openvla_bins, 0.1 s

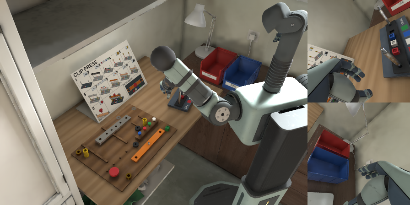R 675 -305 1445, 1 73 69, -30 -65 70, 81, tips 13 -10 103, 18 89 104, 3 90 105, -11 90 102. L 70 -44 1446, -1 73 69, 25 67 -70, 27, tips 13 -19 105, 20 -59 106, 5 -59 105, -8 -33 56. Base. Camera 1091, 0 -73 -69

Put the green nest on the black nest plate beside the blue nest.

128 128 128 128 128 128 255 128 128 128 128 128 128 128 128 128 128 128 128 129 144 119 129 143 140 88 128 128 128 128 128 128 128 128 128 128 128 128 128 128 128
